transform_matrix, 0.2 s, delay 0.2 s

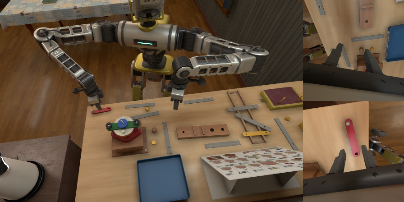R 349 -230 67, 0 0 -100, -90 -44 0, 39. L 350 200 222, 0 0 -100, 100 -3 0, 54. Base. Camera 776 206 827, -55 -16 -82, -22 97 -4
right matrix: 0.438 -0.899 -0.005 0.349 -0.899 -0.438 0.003 -0.230 -0.004 0.003 -1.000 0.067; gripper: 0.039
left matrix: 0.031 1.000 0.000 0.350 1.000 -0.031 0.001 0.200 0.001 0.000 -1.000 0.222; gripper: 0.054
base: 0.000 0.000 0.000

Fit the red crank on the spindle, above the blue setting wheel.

right matrix: 0.438 -0.899 -0.005 0.349 -0.899 -0.438 0.003 -0.230 -0.004 0.003 -1.000 0.061
left matrix: 0.031 1.000 -0.003 0.349 1.000 -0.031 0.003 0.201 0.003 -0.003 -1.000 0.222
